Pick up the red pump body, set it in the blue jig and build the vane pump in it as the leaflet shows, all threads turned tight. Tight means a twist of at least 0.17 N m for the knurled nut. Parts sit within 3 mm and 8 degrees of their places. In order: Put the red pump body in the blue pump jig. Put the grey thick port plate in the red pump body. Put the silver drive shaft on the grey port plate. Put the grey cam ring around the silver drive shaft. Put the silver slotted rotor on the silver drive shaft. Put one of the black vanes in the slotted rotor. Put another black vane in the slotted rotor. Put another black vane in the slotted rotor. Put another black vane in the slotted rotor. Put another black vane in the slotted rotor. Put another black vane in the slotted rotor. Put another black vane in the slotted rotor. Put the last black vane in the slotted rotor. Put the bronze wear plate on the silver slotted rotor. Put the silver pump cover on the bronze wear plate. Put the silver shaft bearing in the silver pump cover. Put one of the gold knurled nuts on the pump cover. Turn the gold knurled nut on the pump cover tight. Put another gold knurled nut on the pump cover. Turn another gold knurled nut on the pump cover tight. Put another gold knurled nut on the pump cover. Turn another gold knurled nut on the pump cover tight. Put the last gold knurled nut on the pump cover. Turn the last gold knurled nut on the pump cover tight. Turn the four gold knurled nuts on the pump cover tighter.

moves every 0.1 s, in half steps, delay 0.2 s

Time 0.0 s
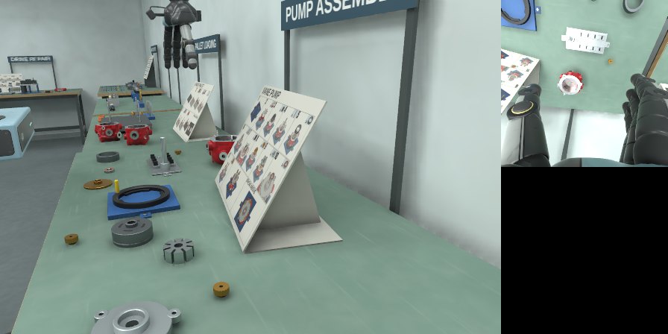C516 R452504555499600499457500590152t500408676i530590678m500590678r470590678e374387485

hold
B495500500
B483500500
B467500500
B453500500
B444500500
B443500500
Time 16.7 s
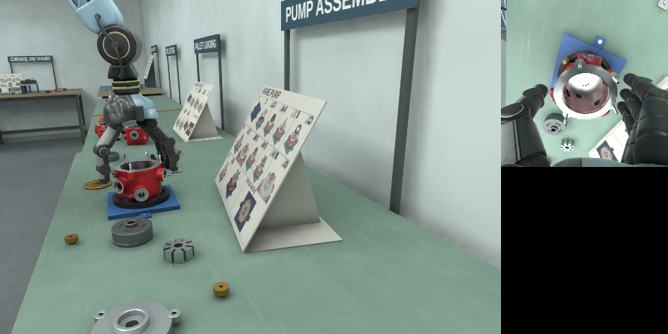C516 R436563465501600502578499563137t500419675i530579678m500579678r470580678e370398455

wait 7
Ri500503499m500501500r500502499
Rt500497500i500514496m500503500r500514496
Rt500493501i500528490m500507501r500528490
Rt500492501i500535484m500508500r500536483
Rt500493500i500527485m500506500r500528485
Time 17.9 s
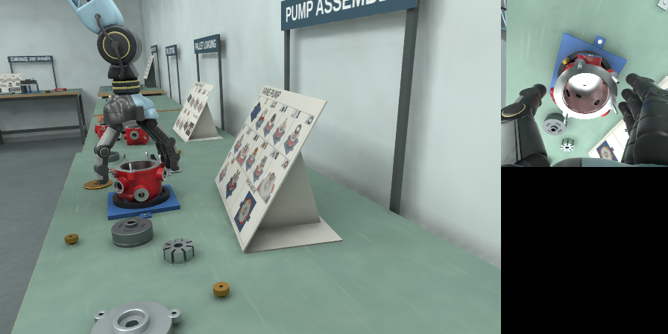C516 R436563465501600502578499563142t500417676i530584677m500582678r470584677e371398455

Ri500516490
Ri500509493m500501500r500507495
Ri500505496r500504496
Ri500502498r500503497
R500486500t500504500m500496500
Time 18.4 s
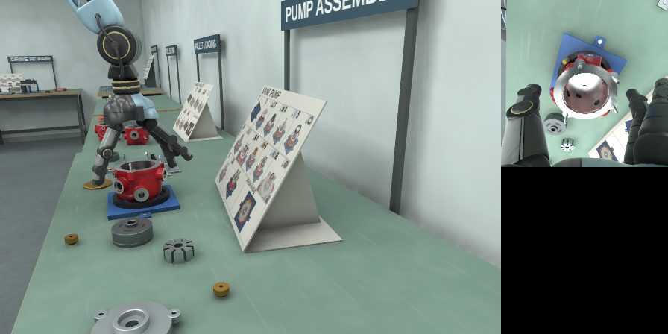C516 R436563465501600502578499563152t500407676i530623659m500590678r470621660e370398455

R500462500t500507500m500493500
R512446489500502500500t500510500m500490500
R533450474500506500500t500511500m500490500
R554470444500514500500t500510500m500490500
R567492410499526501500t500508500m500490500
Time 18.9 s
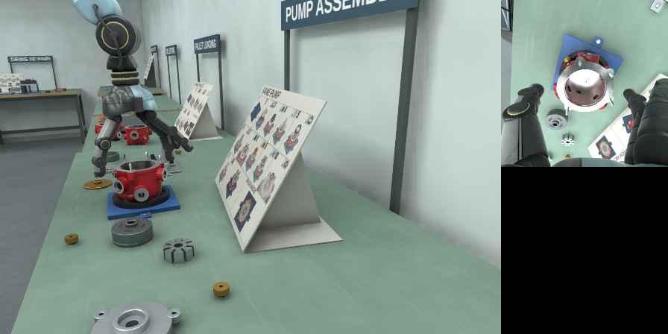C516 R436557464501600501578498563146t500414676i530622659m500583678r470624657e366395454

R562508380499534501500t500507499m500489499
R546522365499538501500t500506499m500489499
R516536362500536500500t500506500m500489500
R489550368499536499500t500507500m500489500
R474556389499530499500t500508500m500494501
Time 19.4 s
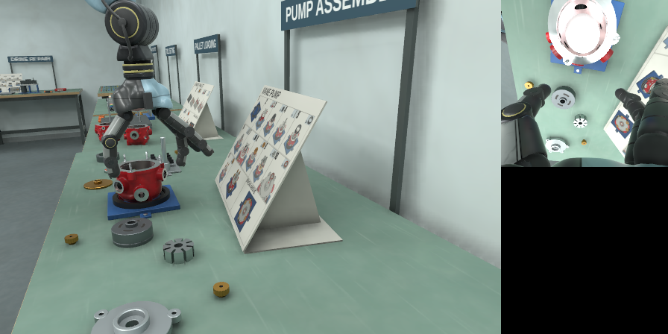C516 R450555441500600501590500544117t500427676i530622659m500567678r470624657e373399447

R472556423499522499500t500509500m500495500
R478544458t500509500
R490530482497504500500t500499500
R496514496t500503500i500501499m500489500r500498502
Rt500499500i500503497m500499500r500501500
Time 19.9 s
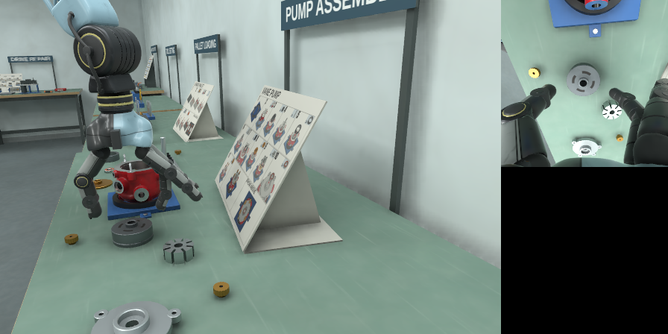C516 R445568417500600501597500522097t500436676i530622659m500556678r470624657e380405436

R499502501500500500500t500504500m500501500
Rt500502500m500502500
R501500501t500505500i500505496m500503500
hold
Ri500503497
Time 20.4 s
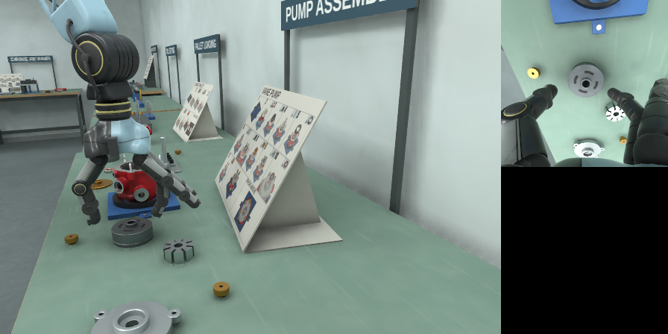C516 R445570416500600500598500522092t500438676i530621660m500554678r470625657e381406436

hold
hold
R501520507
R502540511
R502548511
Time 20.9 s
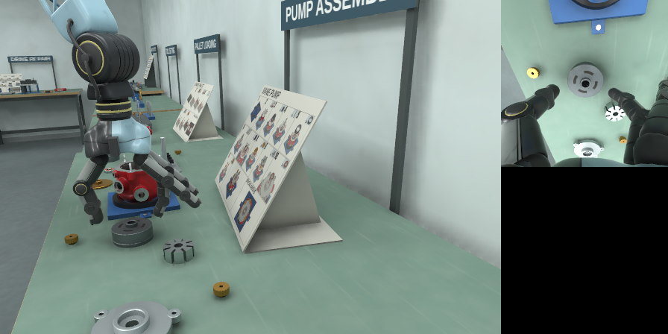C516 R445570416500600500598500522090t500442676i530625657m500555678r470625657e381406437

R501538504
R499520501
hold
R500500500
hold
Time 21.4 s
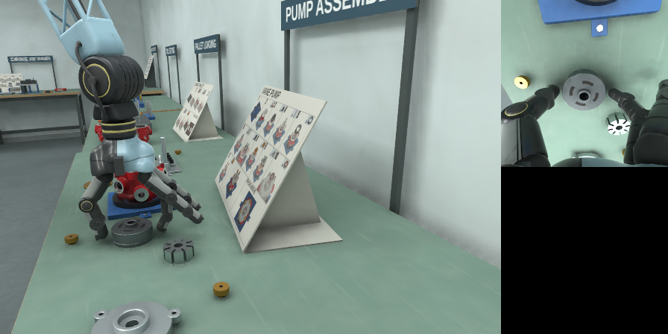C516 R445579418500600500598500522090t500442676i530625657m500555678r470625657e387411436

hold
Rt500502500m500496500
R500500500500498500500t500504500m500495500
R500500500500500500500m500495500
Rm500495500
Rt500504500m500495500
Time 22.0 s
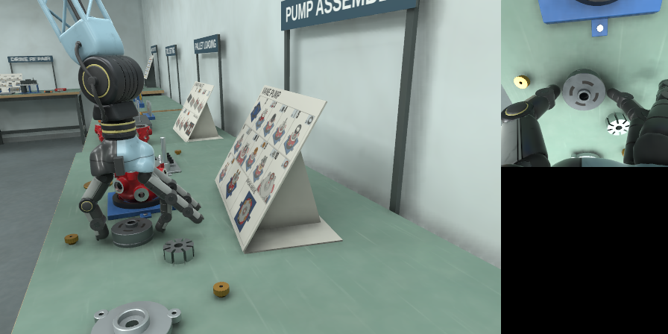C516 R445579418500600500597500523085t500444676i530625657m500552678r470625657e387411436

Rt500504500m500495500
Rt500504500m500495500
Rt500504500m500495500
Rt500505500m500499500
hold
Rt500507499i500497503m500488498r500498502
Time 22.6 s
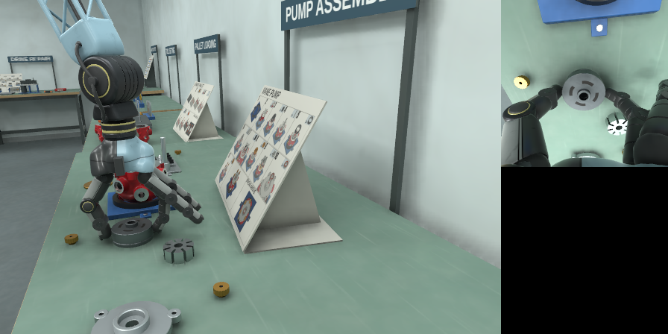C516 R445579418500600500598500522074t500449676i530625657m500546678r470625657e387411436

Rt500515498i500493506m500475495r500494505
Rt500522496m500464491r500493506
Ri500492506m500466491r500492506
Rt500523496i500492506m500465491r500492506
R500496500i500492506r500492506
R500490500i500492505r500492505
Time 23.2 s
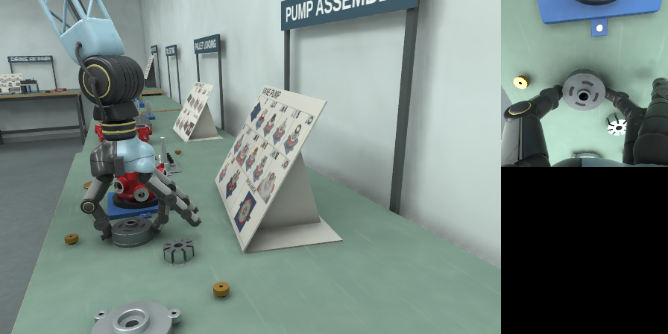C516 R445579418500600500598500522069t500451676i530618663m500544678r470618662e387411436

R500480500i500492505r500492505
R499472501i500492505r500492505
R499468501i500492505r500492505
R500472500i500492505r500492505
R501480499
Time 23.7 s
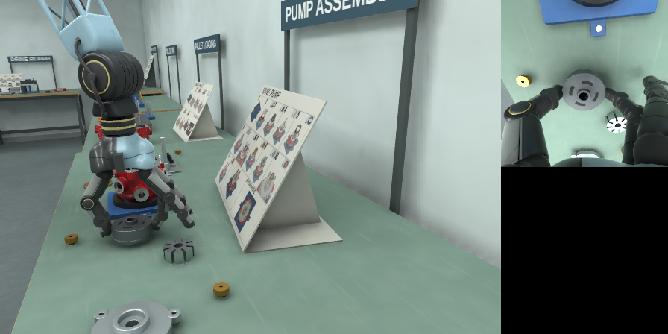C516 R445576418500600500598500522069t500451676i530606671m500544678r470606670e385409436

hold
hold
R499478501500502500500
R497456505500504500500
R495430518500508500500
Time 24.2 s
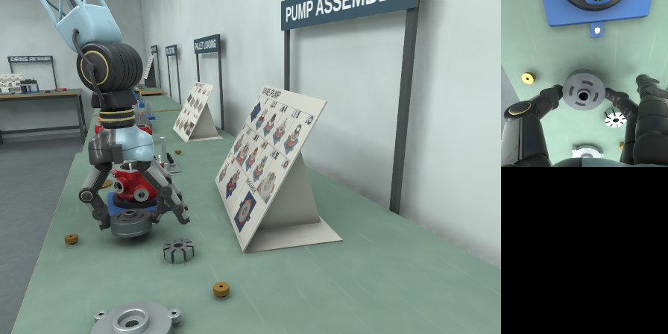C516 R445573418500600500598500522069t500451676i530598675m500544678r470599675e384408437

R492414534500514500500
R488408559501520499500
R483412580501524499500
R477426601501526499500
R477442612501526501500
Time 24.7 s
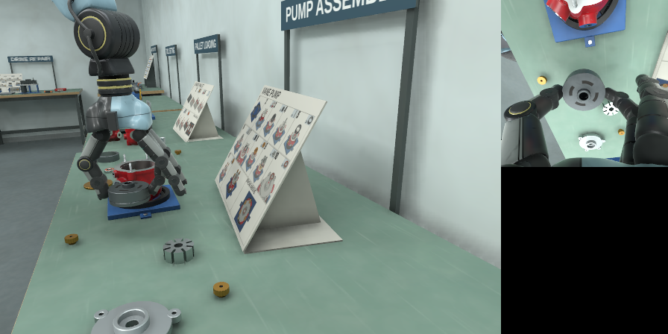C516 R444558424501600500599499512069t500451676i530598676m500544678r470599675e372399443

R474460617501526501500
R476476618503526500500
R479492605503520500500
R481506587501514501500
R488520556501508501500
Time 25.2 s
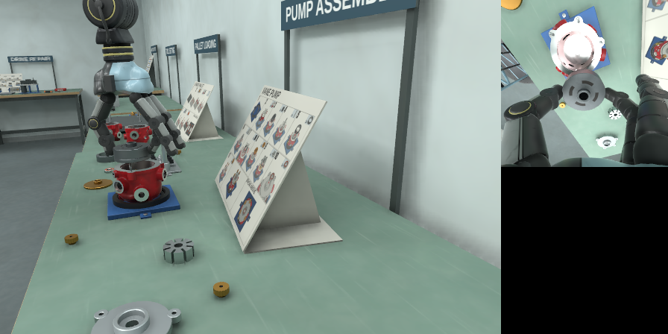C516 R439546452502600500599498489069t500451676i530598676m500544678r470599675e358392457

R493530531
R498526510
R500516500
hold
hold
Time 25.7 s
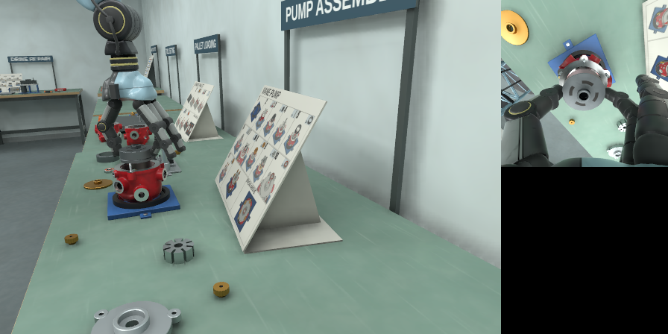C516 R436552465501600501598499482069t500451676i530598676m500544678r470599675e361393463

hold
hold
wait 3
R497502500
R499508499499500499500
R499512499
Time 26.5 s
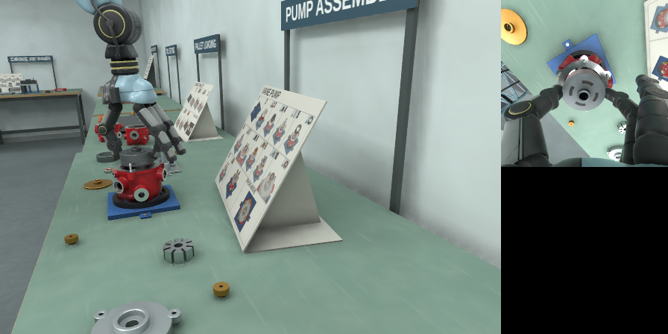C516 R436553465501600501598499482069t500451676i530598676m500544678r470599675e362394462

R500508500
hold
R500498500
hold
hold
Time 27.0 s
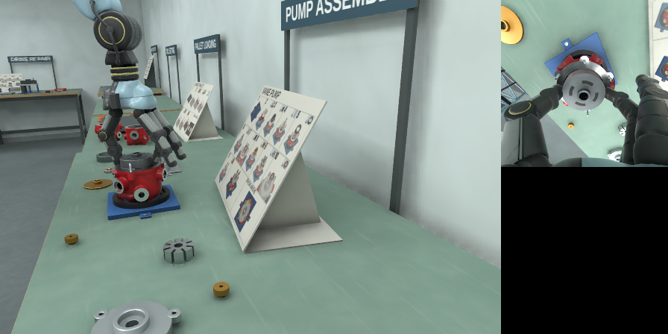C516 R436556465502600500598498482069t500451676i530598676m500544678r470599675e364395463

hold
Rt500519497i500500499m500471493
Rt500516498m500475495
Rt500514498m500479496
Rt500512498i500497501m500481496
Rt500511499m500482497
Rt500510499m500483497
Rt500509499m500484497
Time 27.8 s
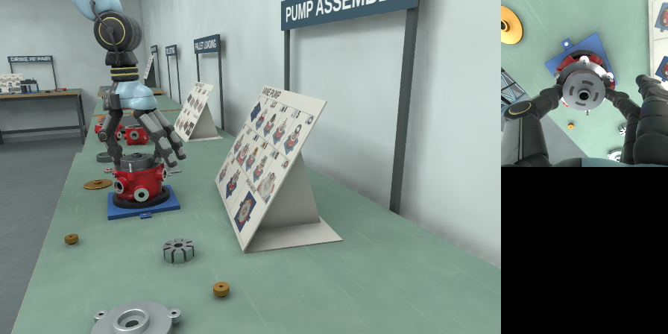C516 R436556465502600500598498482070t500451676i530597675m500544678r470599675e364395463

R500498500t500505500m500492499
Rt500499500i500501500m500504501
Rt500492500i500514493m500516502r500512493
Rt500489500i500517491m500516501r500519488
Rt500488500i500517490m500511500r500519487
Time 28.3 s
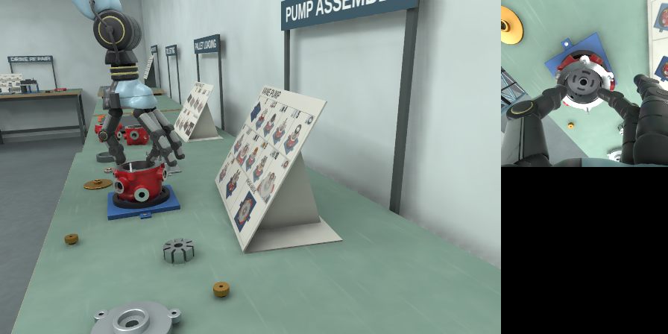C516 R436556465502600500598498482057t500456676i530595676m500536677r470599675e364395463

Rt500493500i500515489r500515489
Rt500498500i500513490r500509492
Rt500501500i500510492r500506495
Ri500506495r500503497
Rr500502498
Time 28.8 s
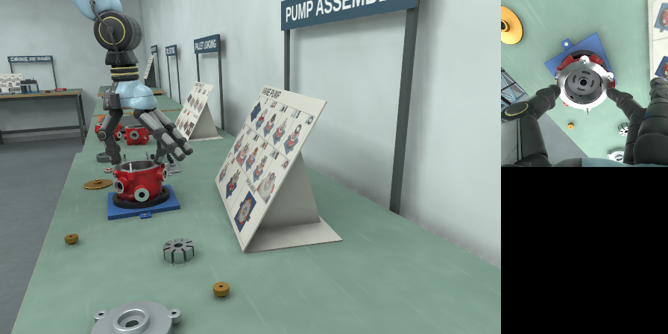C516 R436556465502600500598498482085t500444676i530618662m500552678r470621660e364395463

hold
Ri500501499
hold
R499496501t500502500m500498500
R500480506t500505500m500495500
R500462518t500509500m500491500
R500454557500502500500t500511500m500489500
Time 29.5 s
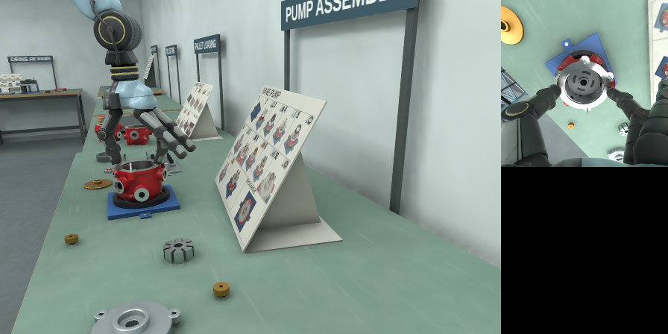C516 R436555465502600500598498482083t500445676i530625657m500552678r470624657e364395463

R497458599t500512500m500488500
R497472632500504503500t500512500m500488500
R498480642t500512500m500488500
R499490643501504501500t500512500m500488500
R498496644501504501500t500512500m500494500
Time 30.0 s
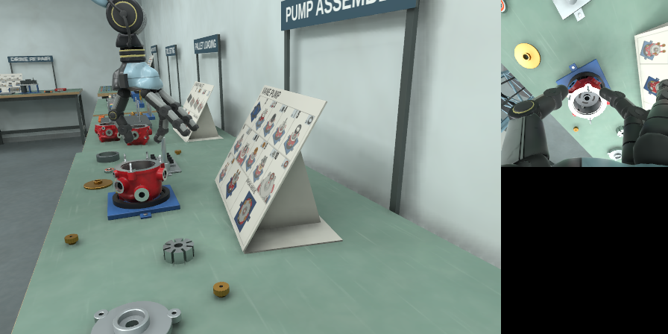C516 R436546486501600500598499480053t500460676i530625657m500536678r470624657e357392469

R498504644501504501500t500505500m500494500
R499508637t500505500
R499516610500502500500t500502499i500499501m500494498r500499501
R499518576t500502500i500501500m500498500r500501500
R499518541t500502499i500500501m500496499r500500501
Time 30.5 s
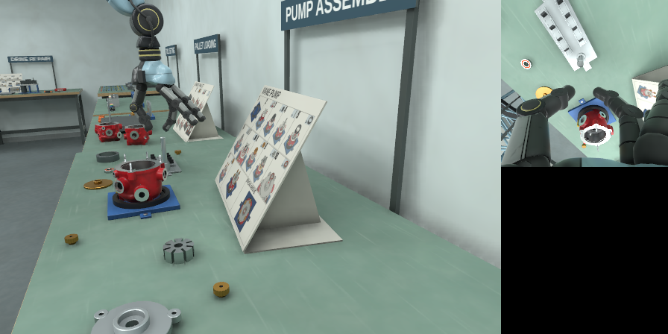C516 R436546521500600500597499477031t500471676i530625657m500526678r470624657e359397484

R500514518t500506499i500495504m500492498r500495504
Rt500501500i500499500m500499500r500499500
Rm500503501
hold
Ri500502499
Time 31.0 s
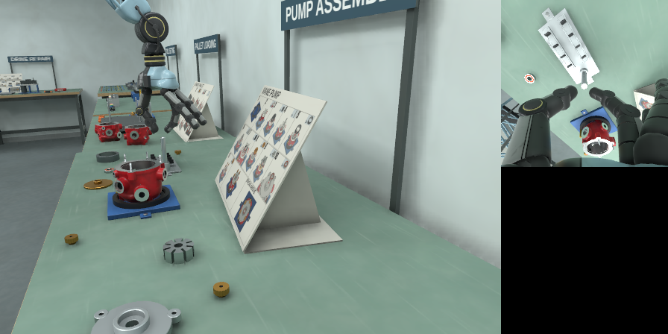C516 R436550529500600499597499476021t500475675i530622659m500520677r470622659e362400491

Rr500501500
Rm500501500
hold
hold
R500516500
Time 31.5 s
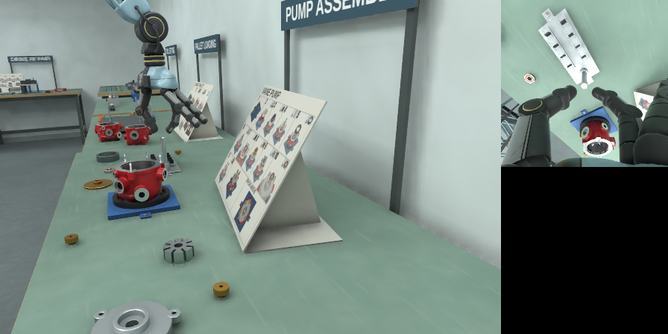C516 R436550529501600500597499476027t500474675i530625657m500524678r470626656e362400491

R500530500
R500542500
R500542500
R500534500
R500524500
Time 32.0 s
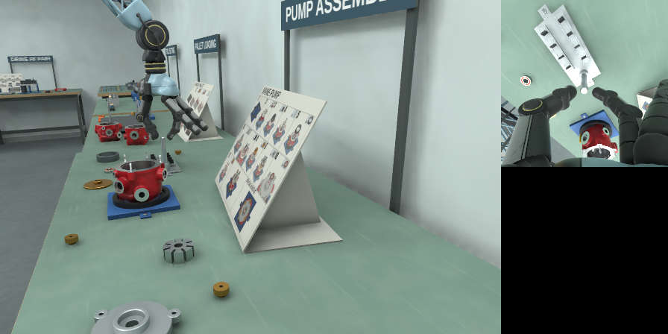C516 R436556529500600500597500476027t500474675i530625657m500524678r470625657e364402492

R500512500
hold
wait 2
Rt500503500m500496500
Rt500504500m500495500
Rm500495500
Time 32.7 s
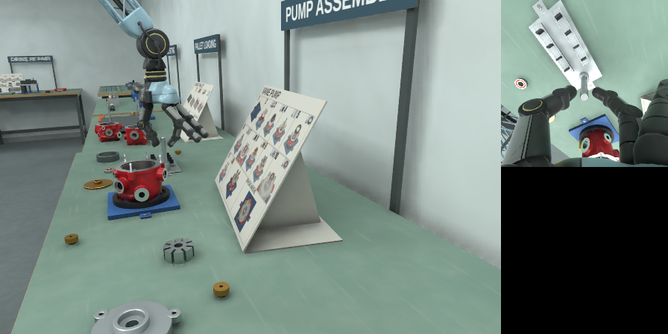C516 R436560529501600500597499476027t500474675i530625657m500524678r470625657e367404494

Rt500504500m500495500
Rt500504500m500495500
Rt500504500m500495500
Rt500504501m500495500
Rt500501501m500499500
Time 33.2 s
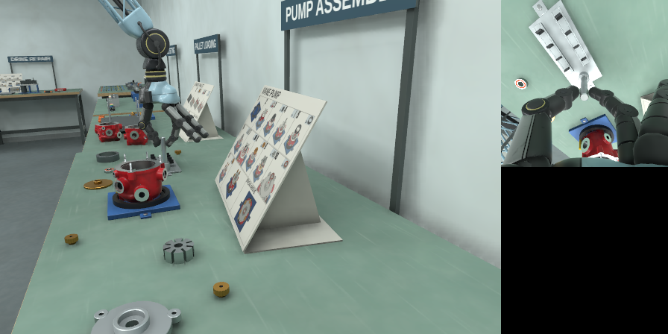C516 R436560529501600500597499476014t500479675i530625657m500517678r470625657e367404494

Rt500503499i500499501m500493497r500499501
R500498500t500507496i500495504m500487494r500495504
R500486500t500511495i500491507m500482492r500491507
R500470500i500492507r500492507
R500458500i500492506r500492506
R499456499i500492506r500492506
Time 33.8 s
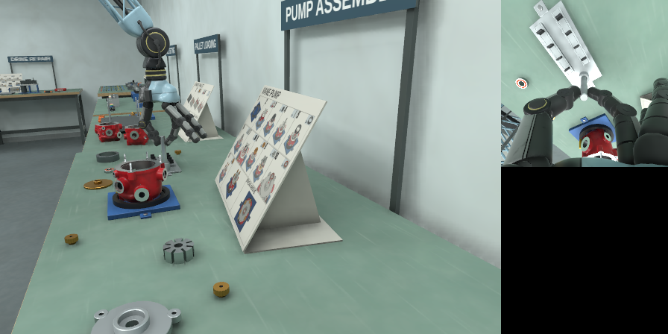C516 R436559529500600500597499476010t500481675i530618662m500514677r470618662e367404494

R499470499i500492506r500492506
Ri500492505r500492505
hold
Ri500497501r500497502
Ri500496502r500496502
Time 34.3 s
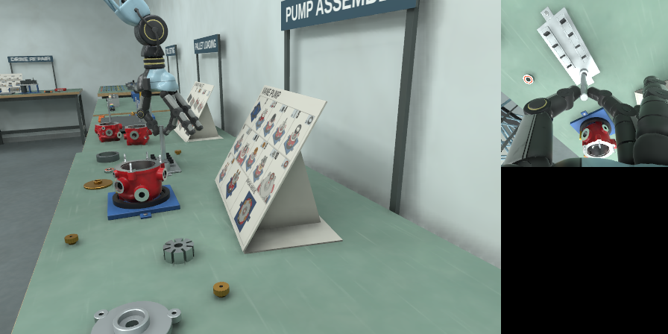C516 R436552529501600500597499476009t500481675i530607671m500514677r470607671e362401491

R497490497i500494503r500495502
R493474490i500493504r500498501
R483458472r500497502
R472448447i500496502r500495502
R465446419r500497501
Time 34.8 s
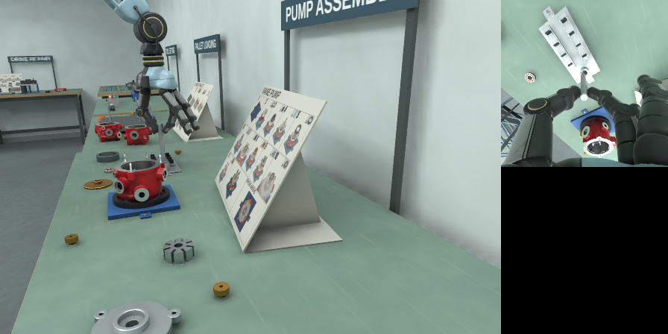C516 R435549528501600500597499476009t500481675i530599675m500514677r470602673e361400490

R462450394
R469456378500502500500t500511496i500499500r500497501
R482464371
R497472368499500499500i500498500
R512480366
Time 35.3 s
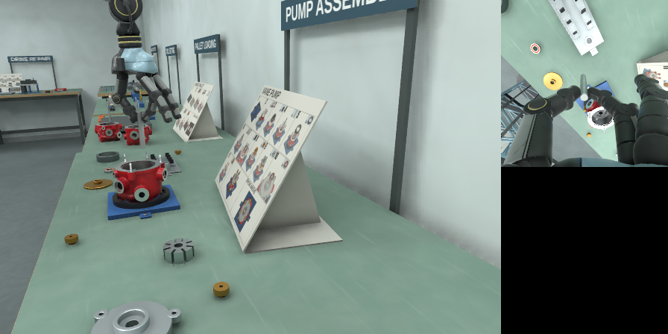C516 R427537504502600500597498476009t500481675i530596676m500514677r470597675e347390475

R526486373
R538494380497500500500
R542504403
R538516428
R526528458
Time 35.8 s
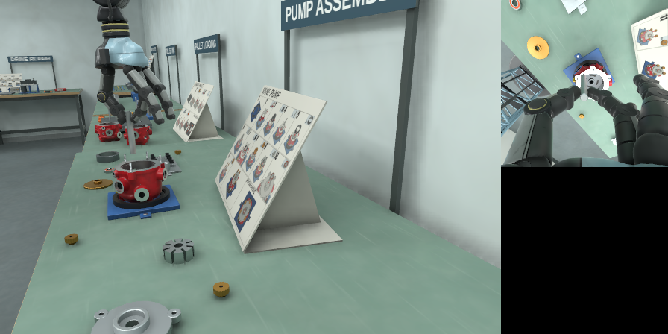C516 R432533473503600500597498476009t500482675i530594676m500514677r470595676e343387464

R514538482499500499500
R503538497
R499526501
R500512500
hold
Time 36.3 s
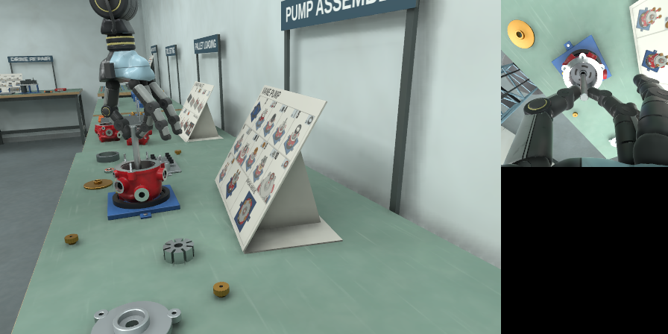C516 R436541465503600500597497476009t500482675i530594676m500514677r470595676e352389463

hold
hold
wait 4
R499508501
R497520500
R499534499
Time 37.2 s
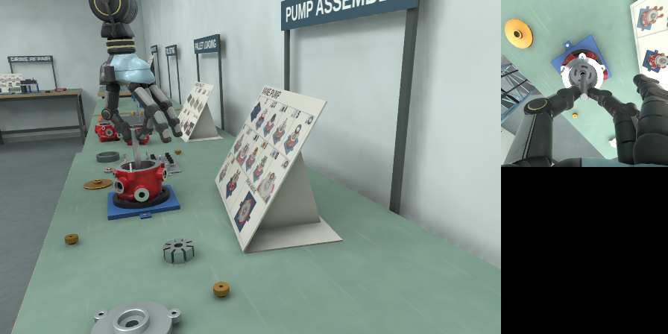C516 R436542465503600500597497476009t500482675i530594676m500514677r470595676e353390464

R501540499
R500534500
R500524500
R499510499
R499504499
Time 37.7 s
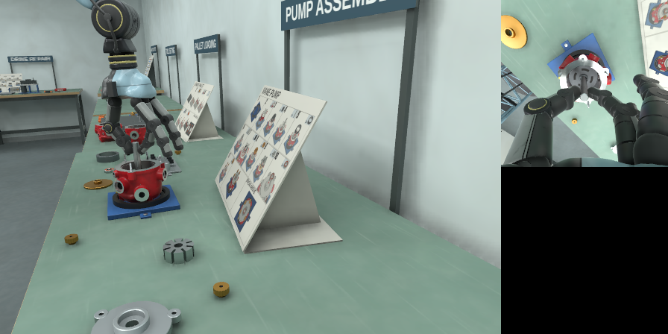C516 R436550465503600500597497476009t500482675i530594676m500514677r470595676e358392465

R500500500
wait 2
R500500500t500505498m500492497
Rt500499500m500499500
Rm500501500
Rt500499500
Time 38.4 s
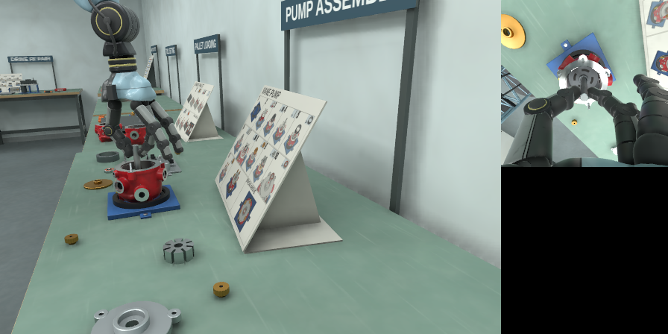C516 R436551465503600500597497476010t500481675i530594676m500515678r470595676e360393465

Rt500499500m500501500
Rt500499500i500502499m500501500r500502499
Rt500495500i500504498m500505500r500504498
Rt500493500i500517491m500509500r500515492
Rt500494500i500520489m500507500r500517491
Rt500497500i500517490r500516490
Ri500515489r500516489
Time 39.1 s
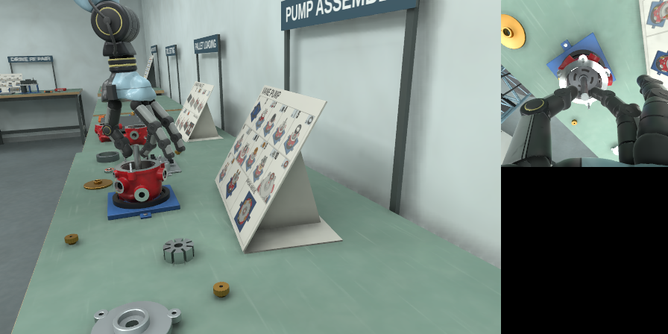C516 R436551465503600500597497476023t500475676i530603672m500522678r470603672e360393465

Ri500511492r500512490
Rr500509493
Ri500504497r500503497
Ri500501499r500505496
hold
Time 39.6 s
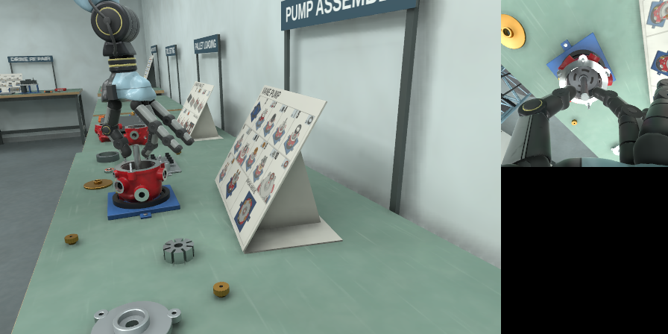C516 R436551465503600500597497476028t500473676i530624658m500524678r470621660e360393465

hold
R500476500t500496500i500503498m500504500r500501499
R498454504t500493500m500507500
R487450522t500490500i500502498m500510500
R472466547500498500500t500488500i500501499m500511500
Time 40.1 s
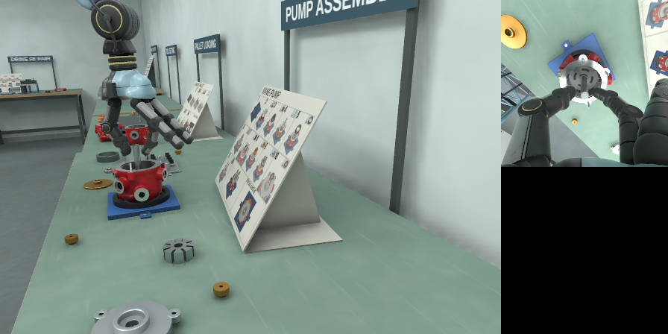C516 R436549465503600500597497476031t500472676i530623659m500526678r470625657e359392465

R453484582500492500500t500488500m500512500
R437496607500486500500t500487500m500512500
R428504621499482501500t500487500m500512500
R428510623500480503500t500487500m500512500
R429514622500478503500t500488500m500511500
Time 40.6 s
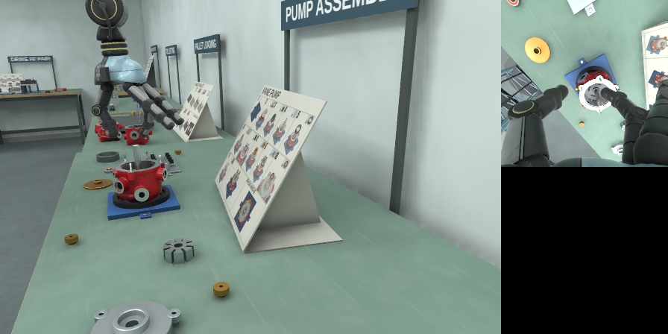C516 R426543483504600500598496483063t500456676i530625657m500542678r470625657e347388467

R428516621501478501500m500508500
R428520621501478501500
R428522621503478503500
R431524621501478504500
R431528621500478503500
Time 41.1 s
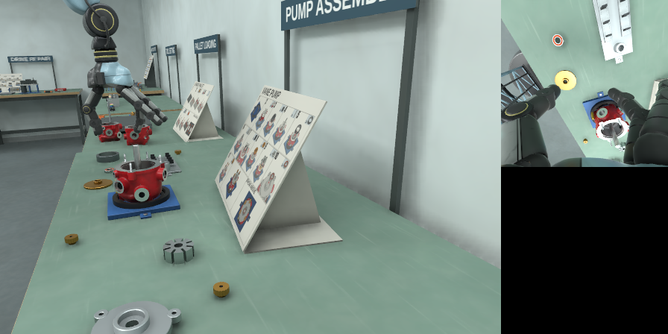C516 R408547514503600499600497501088t500443676i530625657m500555678r470625657e342388476

R430530619501478501500
R430534619501478501500
R431538615501478501500
R431544615501478501500
R436552611503480503500
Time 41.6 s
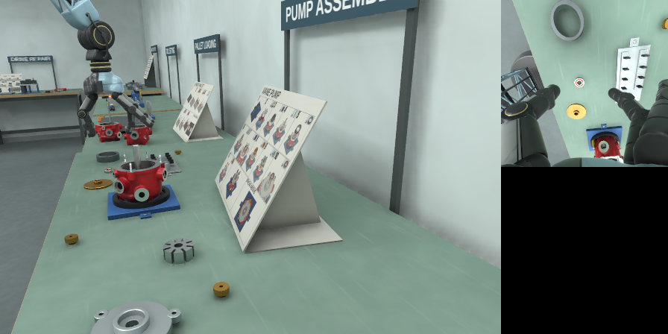C516 R390554544501600499598499521089t500443676i530625657m500555678r470625657e343392490

R440558601503484503500
R456560574503490500500
R473552545503494500500
R489536521
R498522507
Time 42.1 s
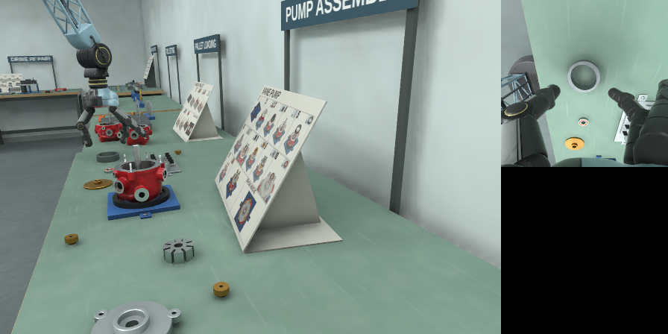C516 R376568568500600499594500534089t500443676i530625657m500555678r470625657e345402510

hold
hold
hold
hold
hold
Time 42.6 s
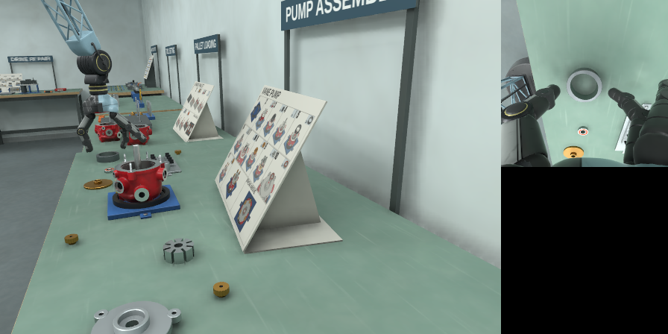C516 R376572570500600500594500535089t500443676i530625657m500555678r470625657e346405515

R502518496500494500500
R503534495500488500500
R502540496
R500528500
R499514499
hold
